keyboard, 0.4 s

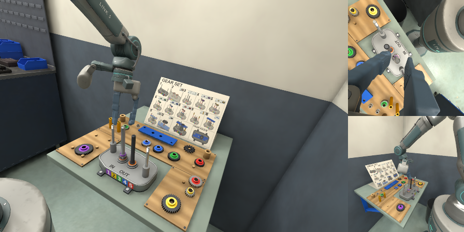R -152 299 488, -2 94 -34, -98 -9 -20, 37. Base. Camera 503, 7 45 89, 99 -16 0

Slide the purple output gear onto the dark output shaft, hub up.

> a67 r6 s4 i6 e12 z43
